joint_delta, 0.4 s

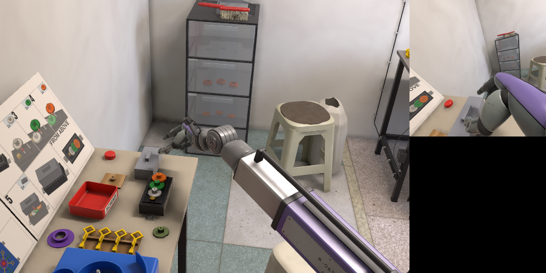R joints 36 103 135 5 -39 61, 730 -428 98, 81 14 -57, 19 -98 2, 33, tips 15 12 122, 15 83 123, 6 36 87, -9 31 78, -18 32 70. Torso joints 363. Base. Camera 316 646 827, 22 -82 -52, -96 -28 3

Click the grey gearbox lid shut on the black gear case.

R498496499481511540501t500500500i500499500m500500499r500500500l501500501 B500500500
